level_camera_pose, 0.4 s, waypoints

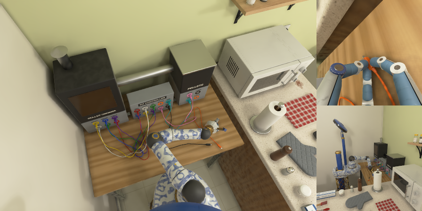R 397 1320 597, 50 65 57, -43 76 -49, 7, tips 0 -11 145, 12 3 146, -11 1 145. Base. Camera 1335, -1 87 49, 100 1 0
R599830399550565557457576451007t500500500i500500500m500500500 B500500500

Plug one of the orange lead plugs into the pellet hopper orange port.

R599822401548565559459576449000t500494502i483496491m514501494
